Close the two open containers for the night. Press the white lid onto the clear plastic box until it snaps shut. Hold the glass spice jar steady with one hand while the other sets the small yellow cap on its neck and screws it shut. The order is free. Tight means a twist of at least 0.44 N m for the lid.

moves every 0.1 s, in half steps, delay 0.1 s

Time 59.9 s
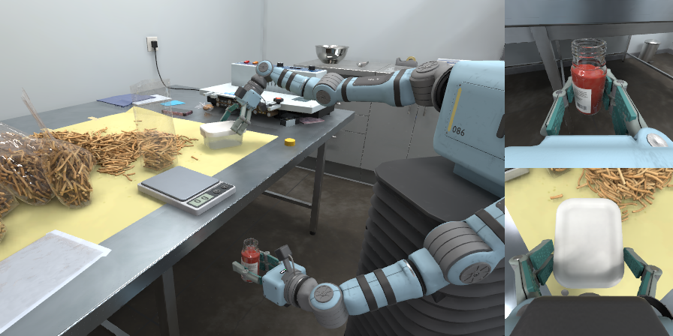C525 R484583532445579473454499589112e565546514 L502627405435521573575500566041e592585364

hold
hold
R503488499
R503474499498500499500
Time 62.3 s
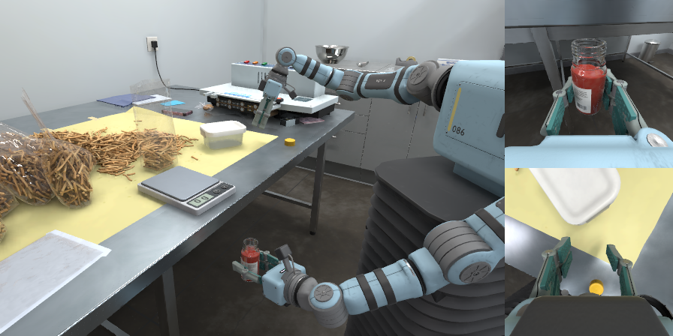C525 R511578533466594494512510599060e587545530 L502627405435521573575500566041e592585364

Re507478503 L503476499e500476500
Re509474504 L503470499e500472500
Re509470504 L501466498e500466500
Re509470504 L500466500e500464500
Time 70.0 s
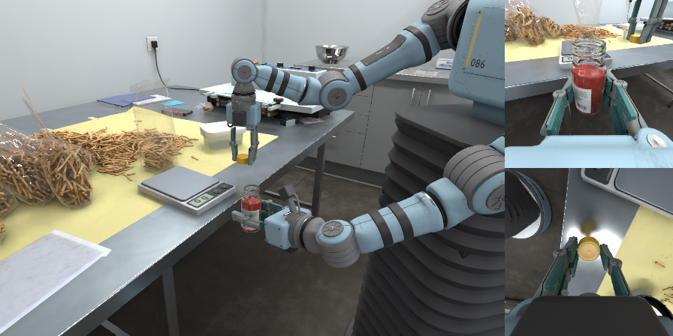C525 R498582463500600501402500522037e556537467 L502593405435521573575500566041e592551364

R483448403500424500500
R487450404497426501500
R494454403497424501500
R510470401497424501500
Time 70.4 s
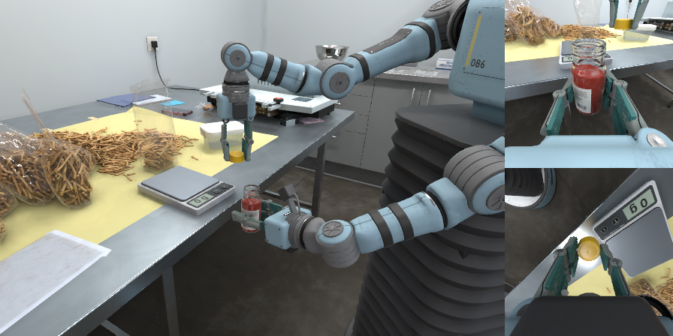C525 R494572442500600501406501466037e551527453 L502593405435521573575500566041e592551364

R525486396498424499500
R532496394500424500500
R536500396500426500500
R532502411498436499500
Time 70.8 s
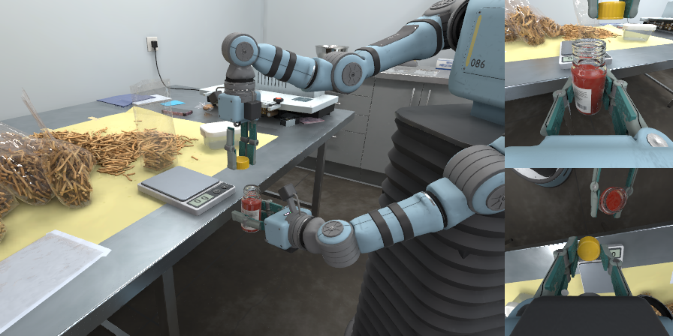C525 R498568420500600501439501421037e553522439 L502593405435521573575500566041e592551364

R524504430498450499500
R515508457497472501500
R509512473
R505510487
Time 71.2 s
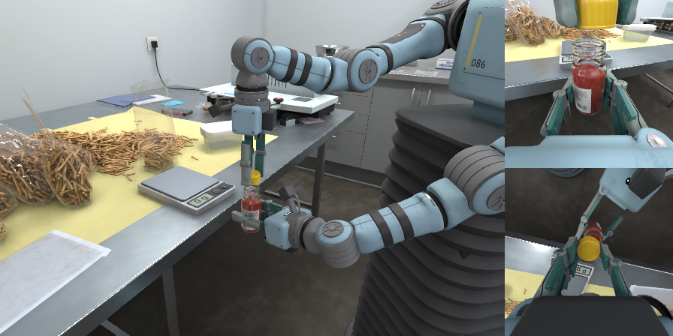C525 R503569405500600501471501404037e556520431 L502593405435521573575500566041e592551364

hold
hold
hold
R499502502501498498500
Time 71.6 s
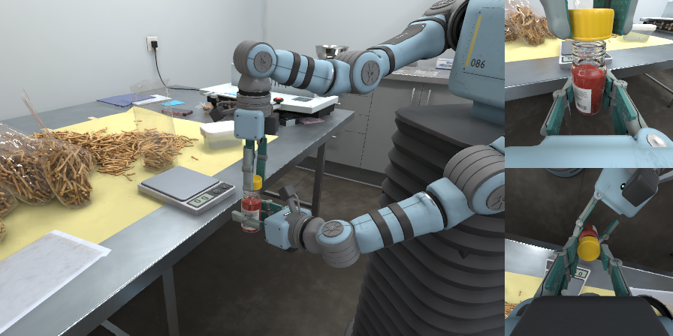C525 R503570403499600500472500404037e557521430 L502593405435521573575500566041e592551364

R499506502501494498500
R497506503500488500500
R497506503499480502500
R497506501499474502500
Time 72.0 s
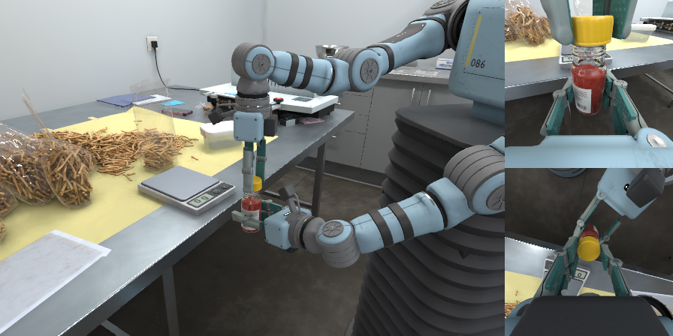C525 R503571404500600501476501403037e556520430 L502593405435521573575500566041e592551364

R501504498500470500500
R503504497500466500500
R505504498500466500500
R504504500500468500500
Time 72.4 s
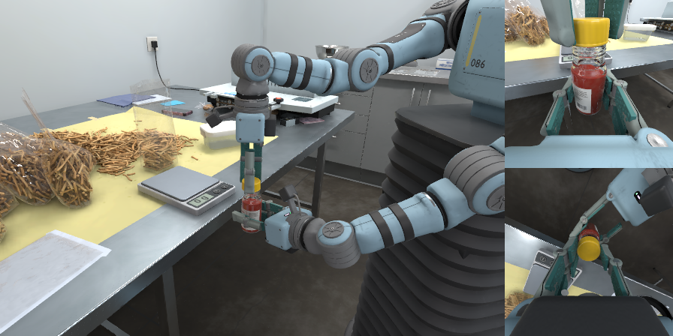C525 R503572403500600500498500400037e556520430 L502593405435521573575500566041e592551364

R504504502500472500500
R503506503500480500500
R501510503
R500508500
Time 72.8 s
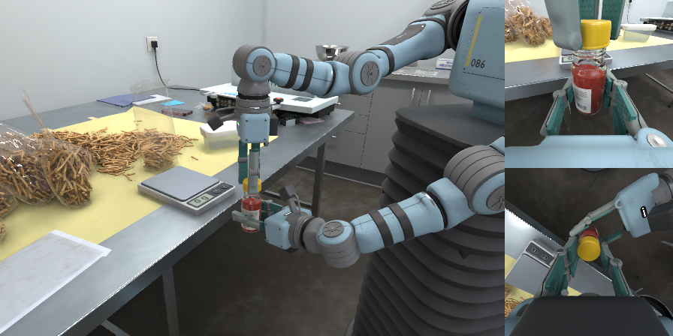C525 R503573404499600499518499402037e557522430 L502593405435521573575500566041e592551364

R500508500
R500508500
R500508500
hold
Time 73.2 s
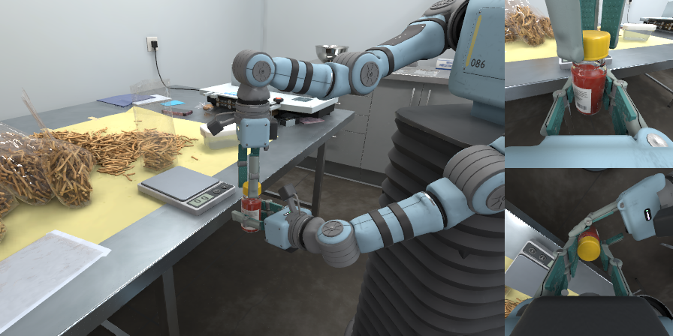C525 R503574403500600499518499402037e557522430 L502593405435521573575500566041e592551364

hold
hold
R501504503502524501500
R501504503502550501500
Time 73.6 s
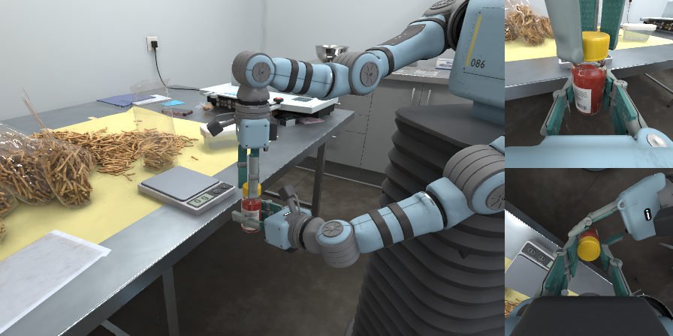C525 R503575403500600499517499401037e557522431 L502593405435521573575499566041e591550364

R501504503502574501500
R501504503501592498500
R501504503501606498500
R501502503500612500500
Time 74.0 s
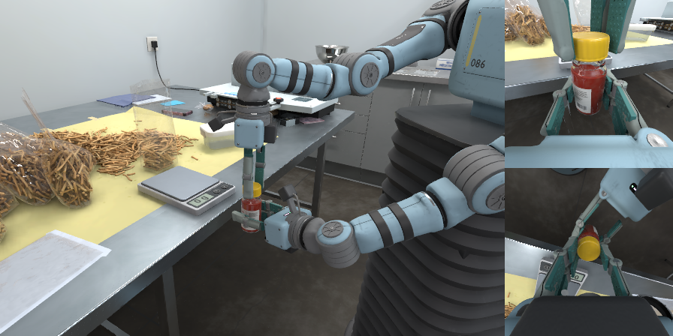C525 R503575404500600499470499405037e557522431 L502593405435521573575499566041e591550364

R502502501502612501500
R502504501500614500500
R502504501500616500500
R502504501500616500500
